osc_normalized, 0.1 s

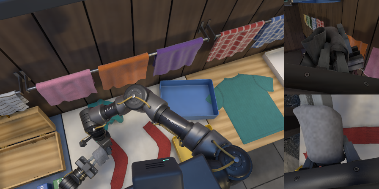R 360 105 171, -41 1 -91, 84 39 -37, 42. L 354 132 193, 42 -91 0, 88 41 23, 9. Camera 111 17 1284, 38 -17 -91, -39 -92 0

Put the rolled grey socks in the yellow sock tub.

[0.000, 0.000, 0.000, 0.000, 0.000, 0.000, 0.29, 0.000, 0.000, 0.000, 0.000, 0.000, 0.000, 0.90]
